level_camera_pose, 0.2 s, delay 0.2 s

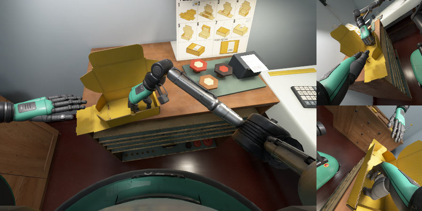R -70 509 306, 8 100 2, -98 9 -18, 29, tips 15 25 125, 21 69 125, 5 69 125, -12 69 121, -28 71 109. L -357 459 221, 13 99 10, -84 17 -52, 29, tips 56 -104 74, 27 -143 97, 4 -153 102, -18 -145 97, -40 -123 85. Base. Head 0 54. Camera 1358, 0 84 54, 100 0 0
R483627326508600502402509482029t500500500i500500500m500500500r500500500l500500500 L411615305513599510416517448029t500500500i500500500m500500500r500500500l500500500 B500500500 E500500

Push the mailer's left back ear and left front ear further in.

R483629326510599502402510482035i500512502m499500500l500501500 L407630307510599505406511467029m500500501r501500500
